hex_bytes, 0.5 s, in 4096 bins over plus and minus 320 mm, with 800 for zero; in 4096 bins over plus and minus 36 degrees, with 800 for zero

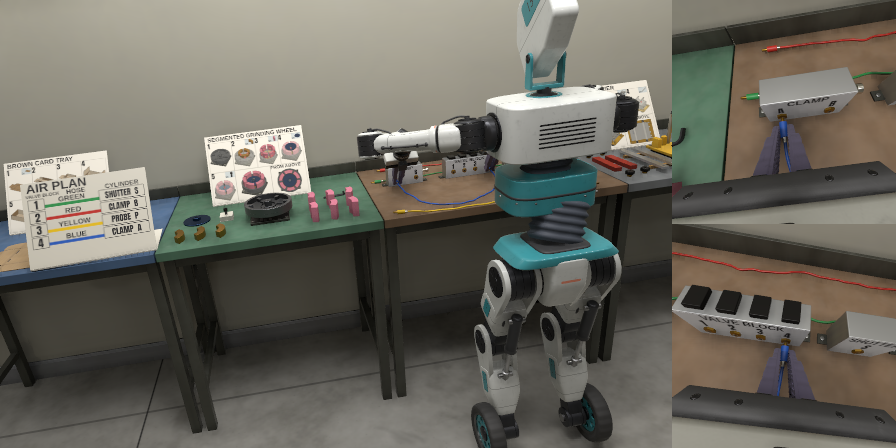R 577 695 2082, -7 82 57, 99 -1 13, 13. L 183 696 2029, -8 82 57, 99 0 14, 14. Base. Camera 733, -4 39 92, 99 10 0

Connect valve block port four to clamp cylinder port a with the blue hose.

85780183C800800800FF68587FE83C800800800FF37FE800800
